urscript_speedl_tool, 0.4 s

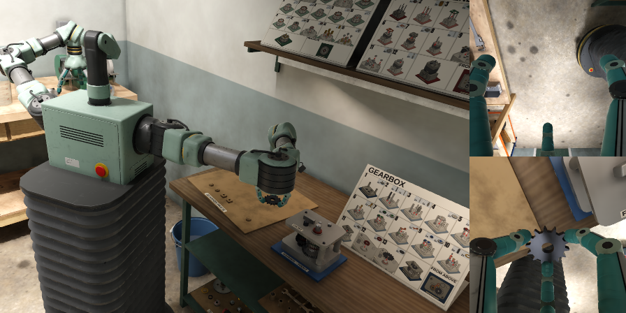R 191 688 1090, 0 100 0, -28 0 -96, 51, tips 0 -34 146, 29 17 146, -29 16 146. L -655 522 1629, 0 100 0, 95 0 -32, 142, tips 0 82 147, 71 -41 147, -71 -41 147. Base. Camera 842, 4 44 90, 100 -9 0

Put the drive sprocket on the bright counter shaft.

speedl(in_tool([0.189, 0.109, -0.074, -0.01, 0.00, 0.04]), a=5) # right
rq_move(190) # right
set_thumb([0.000, 0.000, 0.000]) # right
set_index([0.000, 0.000, 0.000]) # right
set_middle([0.000, 0.000, 0.000]) # right
speedl(in_tool([0.000, 0.000, 0.000, 0.00, 0.00, 0.00]), a=5) # left
rq_move(0) # left
set_thumb([0.000, 0.000, 0.000]) # left
set_index([0.000, 0.000, 0.000]) # left
set_middle([0.000, 0.000, 0.000]) # left
set_base([0.000, 0.000, 0.000])
